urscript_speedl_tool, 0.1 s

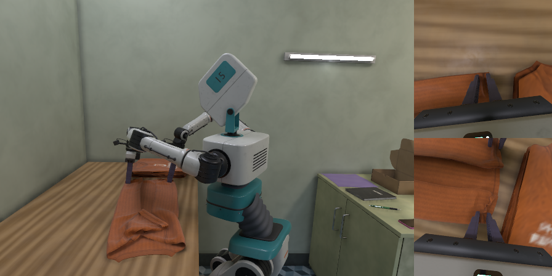R -189 499 1361, -23 97 -4, -18 0 98, 20. L -405 500 1329, -13 99 -2, -18 0 98, 20. Base. Camera 518, 1 19 98, 100 -3 0

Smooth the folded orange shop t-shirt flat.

speedl(in_tool([0.000, 0.000, 0.000, 0.00, 0.00, 0.00]), a=5) # right
rq_move(235) # right
speedl(in_tool([0.002, -0.009, 0.000, 0.00, 0.00, 0.00]), a=5) # left
rq_move(234) # left
set_base([0.000, 0.000, 0.00])
